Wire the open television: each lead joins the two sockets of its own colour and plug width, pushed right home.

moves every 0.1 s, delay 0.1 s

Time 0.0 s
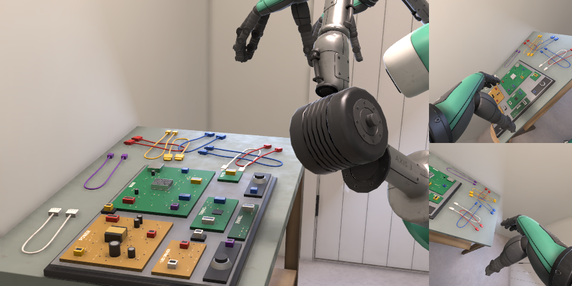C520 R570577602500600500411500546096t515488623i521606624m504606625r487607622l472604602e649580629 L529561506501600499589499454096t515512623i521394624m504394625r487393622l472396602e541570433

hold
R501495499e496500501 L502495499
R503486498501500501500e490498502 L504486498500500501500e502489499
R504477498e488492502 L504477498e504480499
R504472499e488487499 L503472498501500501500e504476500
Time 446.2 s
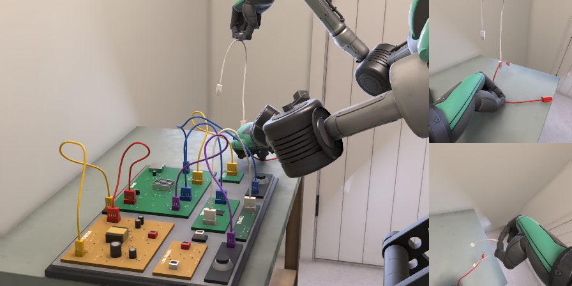C520 R517574620484599493458500591000t518538607i519551608m507544566r490542559l478541553e597585594 L532635589528582549568519430000t515455623i517446626m507455563r490457556l478458551e535583465

hold
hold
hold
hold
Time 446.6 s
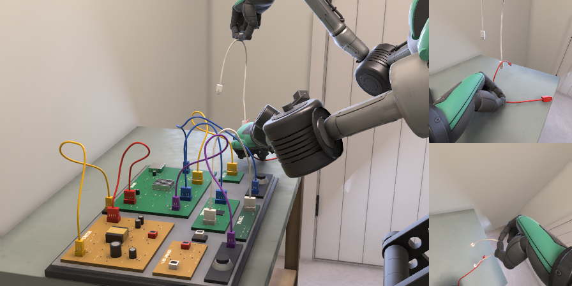C520 R517574620484599493458500591000t518538607i519551608m507544566r490542559l478541553e597585594 L532635589528582549568519430000t515455623i517446626m507455563r490457556l478458551e535583465

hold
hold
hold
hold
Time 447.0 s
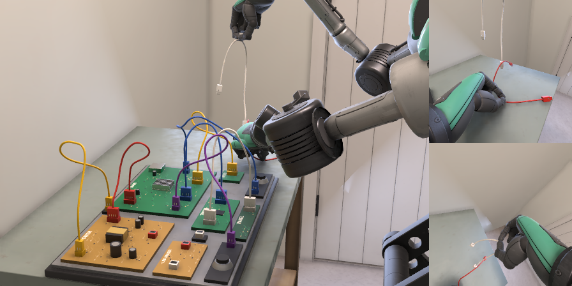C520 R517574620484599493458500591000t518538607i519551608m507544566r490542559l478541553e597585594 L532635589528582549568519430000t515455623i517446626m507455563r490457556l478458551e535583465

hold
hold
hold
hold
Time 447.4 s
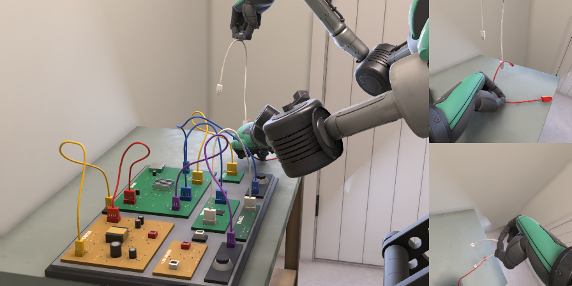C520 R517574620484599493458500591000t518538607i519551608m507544566r490542559l478541553e597585594 L532635589528582549568519430000t515455623i517446626m507455563r490457556l478458551e535583465

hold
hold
R497503499500497500500
R494507498500495500500
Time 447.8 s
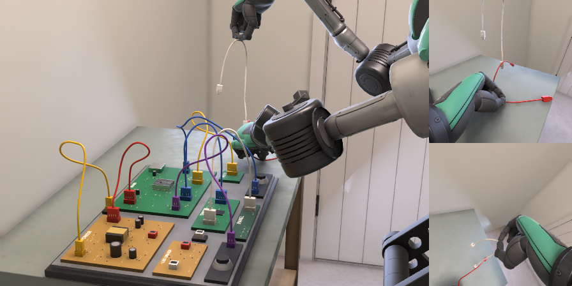C520 R517574620485599493456500590000t518538607i519551608m507544566r490542559l478541553e597585593 L532635589528582549568519430000t515455623i517446626m507455563r490457556l478458551e535583465

R491512496500492500500
R489515494500490500500
R488515494500489501500
R487514493500488500500
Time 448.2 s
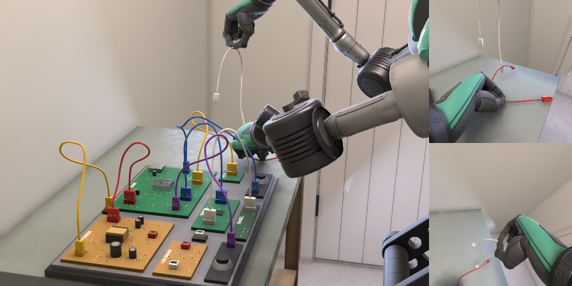C520 R512580617486599491444500583000t518538607i519551608m507544566r490542559l478541553e598588592 L532635589528582549568519430000t515455623i517446626m507455563r490457556l478458551e535583465

R485509490500487500500
R482503488500486500500
R480499486500485501500
R480499485500485501500
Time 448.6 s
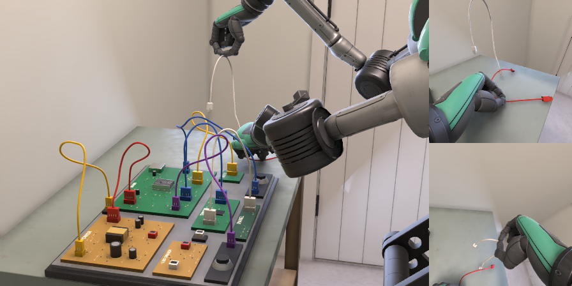C520 R505582612488599488428500570000t518538607i519551608m507544566r490542559l478541553e595588591 L532635589528582549568519430000t515455623i517446626m507455563r490457556l478458551e535583465

R480499485500485500500
R481498486499485500500
R484498489499488500500
R488499492500491500500
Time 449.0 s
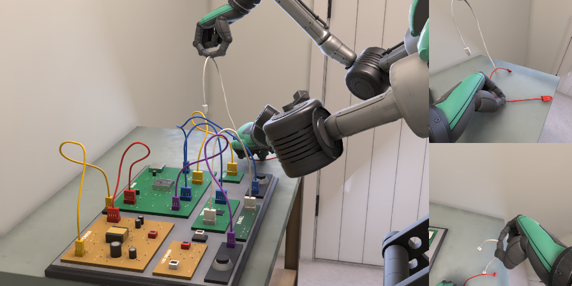C520 R498581606491598485415500553000t518538607i519551608m507544566r490542559l478541553e589586590 L532635589528582549568519430000t515455623i517446626m507455563r490457556l478458551e535583465

R494499496
R498500499500499501500
hold
hold
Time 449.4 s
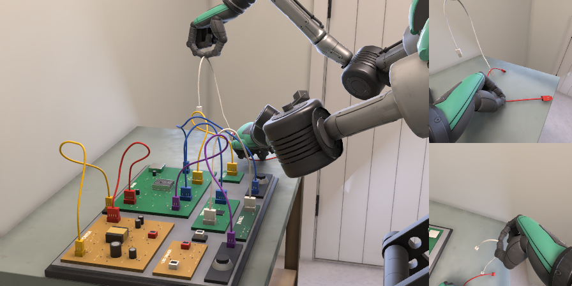C520 R496581605491598485413499550000t518538607i519551608m507544566r490542559l478541553e588586590 L532635589528582549568519430000t515455623i517446626m507455563r490457556l478458551e535583465

hold
hold
hold
hold
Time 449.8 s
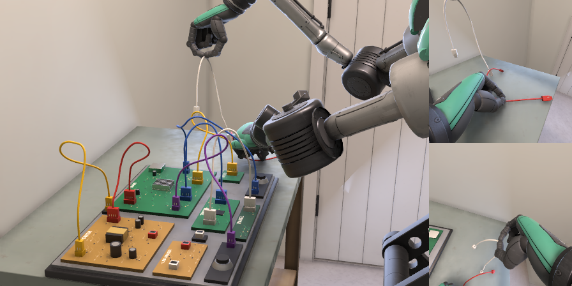C520 R496581605491598485413499550000t518538607i519551608m507544566r490542559l478541553e588586590 L532635589528582549568519430000t515455623i517446626m507455563r490457556l478458551e535583465

hold
hold
hold
hold
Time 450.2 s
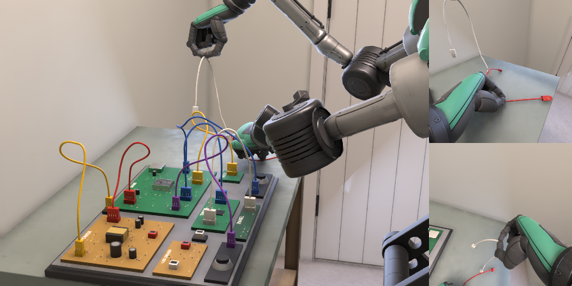C520 R496581605491598485413499550000t518538607i519551608m507544566r490542559l478541553e588586590 L532635589528582549568519430000t515455623i517446626m507455563r490457556l478458551e535583465

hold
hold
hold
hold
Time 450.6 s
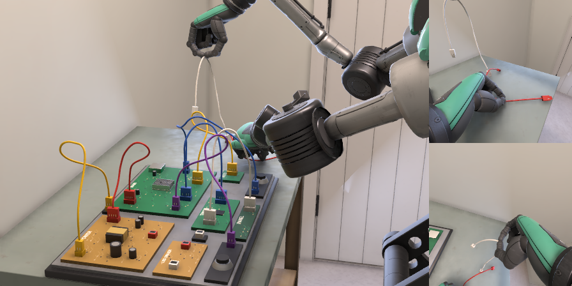C520 R496581605491598485413499550000t518538607i519551608m507544566r490542559l478541553e588586590 L532635589528582549568519430000t515455623i517446626m507455563r490457556l478458551e535583465

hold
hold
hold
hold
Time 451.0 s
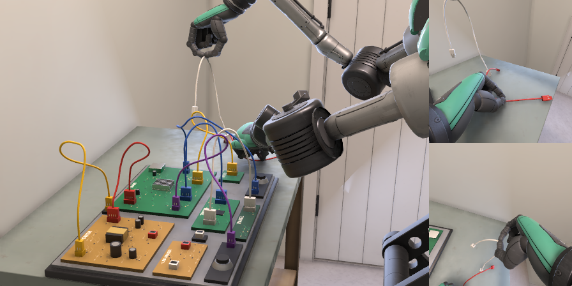C520 R496581605491598485413499550000t518538607i519551608m507544566r490542559l478541553e588586590 L532635589528582549568519430000t515455623i517446626m507455563r490457556l478458551e535583465

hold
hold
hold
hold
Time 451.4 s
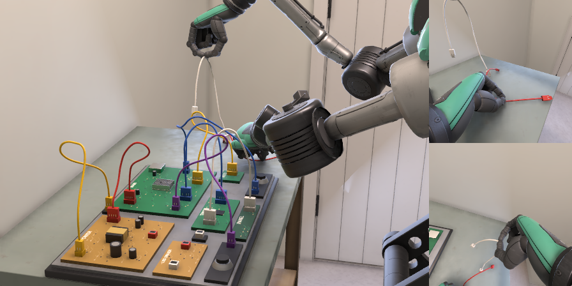C520 R496581605491598485413499550000t518538607i519551608m507544566r490542559l478541553e588586590 L532635589528582549568519430000t515455623i517446626m507455563r490457556l478458551e535583465

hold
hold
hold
R497504500500497500500
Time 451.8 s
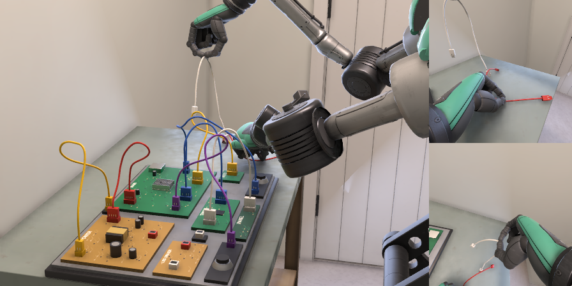C520 R496581605491598485413499550000t518538607i519551608m507544566r490542559l478541553e588586590 L532635589528582549568519430000t515455623i517446626m507455563r490457556l478458551e535583465

R494508499500494500500
R491513498500492500500
R488515498500490500500
R485514499500488500500
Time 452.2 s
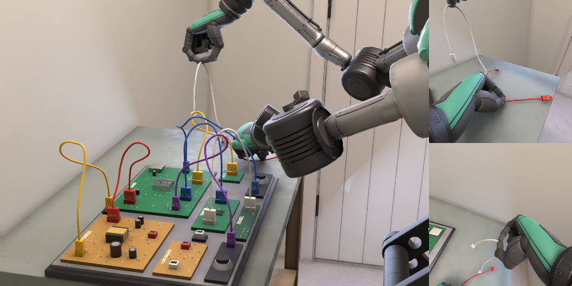C520 R493586604493599484408500540000t518538607i519551608m507544566r490542559l478541553e587586589 L532635589528582549568519430000t515455623i517446626m507455563r490457556l478458551e535583465

R482510499500487500500
R480506498500487500500i501495497
R478502498500487500500t500505497m500500499r500500499l500500499
R479499499500487500500i501494496r500500498
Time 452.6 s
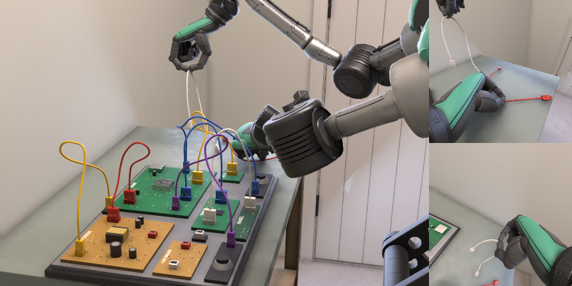C520 R484589603497599483402500521000t518538607i519551608m507544566r490542559l478541553e580583587 L532635589528582549568519430000t515455623i517446626m507455563r490457556l478458551e535583465

R480496500500487500500t501506497i502493496m500501498r500501498l500501498
R485492500500488501500t501507496i502493495r500501498
R490487499500489501500t500508496i501492495
R493483499500490500500t499508496m500500499
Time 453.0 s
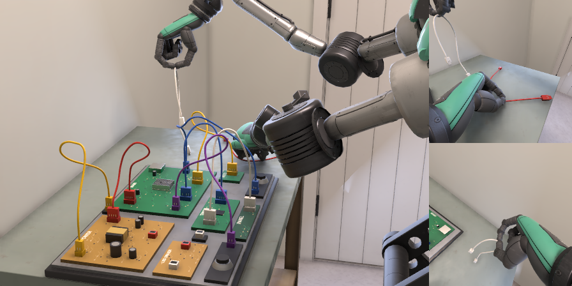C520 R478585603499598483400500503000t520538607i524550608m507545564r490543556l478542551e572576586 L532635589528582549568519430000t515455623i517446626m507455563r490457556l478458551e535583465

R494482500500491500500t498506497i496496497
R496485500500493500500t498504498i497497498
R497490499500495500500m500499501r500500501l501499501
R498495500m500499502r500499502
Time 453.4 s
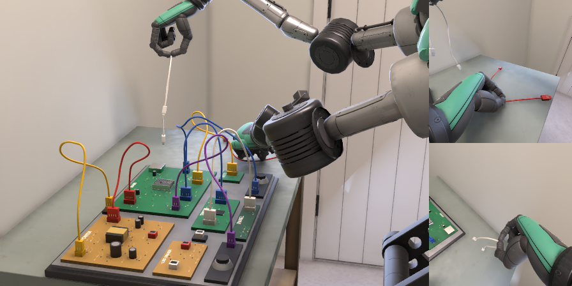C520 R476579603501598483400500492000t518538607i519551609m507545563r490543556l478542551e568569585 L532635589528582549568519430000t515455623i517446626m507455563r490457556l478458551e535583465

R499498500l501499502
hold
Rm499500501
R500500501
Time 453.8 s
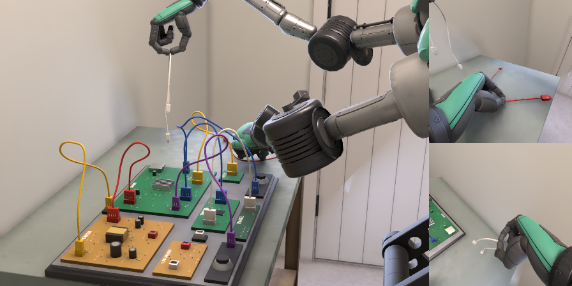C520 R476579602501599483400500491000t518538607i519551609m507544565r490542558l479541553e568568585 L532635589528582549568519430000t515455623i517446626m507455563r490457556l478458551e535583465

hold
Rm500500501
hold
hold
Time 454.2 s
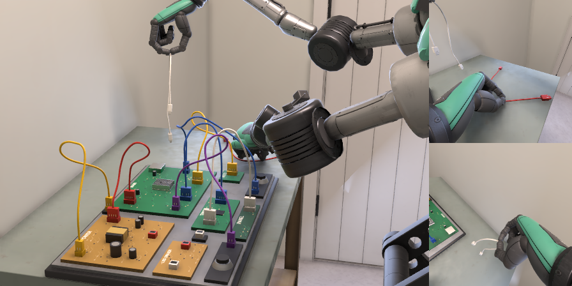C520 R476579603501599483400500491000t518538607i519551609m506544566r490542558l479541553e568568585 L532635589528582549568519430000t515455623i517446626m507455563r490457556l478458551e535583465

hold
hold
hold
hold
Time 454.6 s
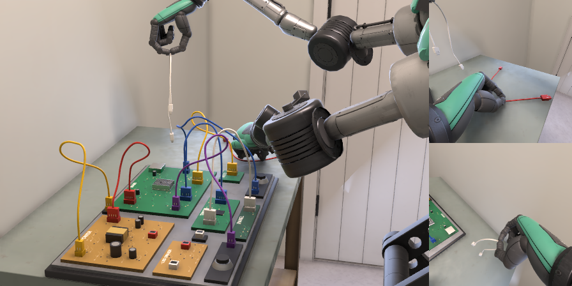C520 R476579603501599483400500491000t518538607i519551609m506544566r490542558l479541553e568568585 L532635589528582549568519430000t515455623i517446626m507455563r490457556l478458551e535583465

hold
hold
hold
hold
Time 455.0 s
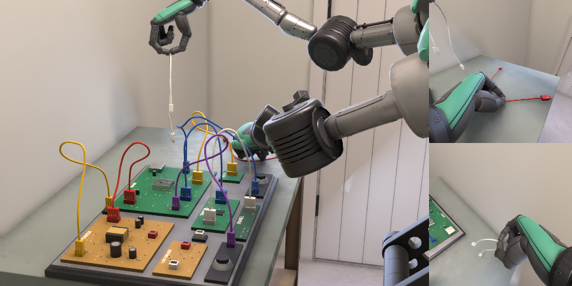C520 R476579603501599483400500491000t518538607i519551609m506544566r490542558l479541553e568568585 L532635589528582549568519430000t515455623i517446626m507455563r490457556l478458551e535583465

hold
R501496499500498501500 L500502500
R502491497500497503500 L500500500
R503485496500495504500 L500496499
R504482494501494505500 L500490498t502489496
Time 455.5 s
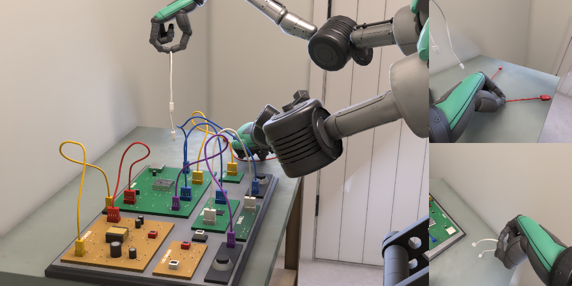C520 R476576602499599483401497488000t518538607i519551609m506544566r490542558l479541553e568569586 L532635589528583549568519430000t514455623i517446626m507455563r490457556l478458551e534582464

R505479492501493506500 L500481495
R506479492500493506500 L501473492
R505478492500493506500 L502468491
R504480493501493506500 L503468491e486486489
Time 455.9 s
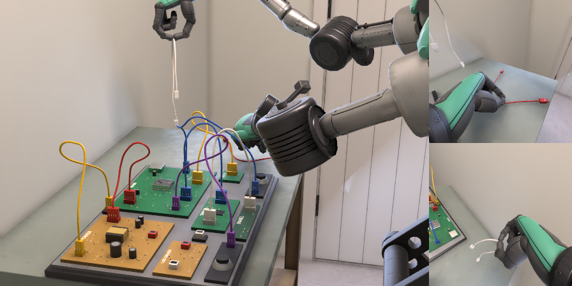C520 R478568599492598483403489478000t518538607i519551609m506544566r490542558l479541553e569568586 L532626587527583549569519430000t514455624i517447626m507455563r490457556l478458551e530580460

R504484494501494505500 L502474492t502496499i500506498m500499498r499499499l500499499
R503489496500496503500 L502481494t502498499i500504499m500500501r500500501l501500501
R501494498 L501490497m500501503r500501503l501501502
R500498499 Lm500501505l501502503
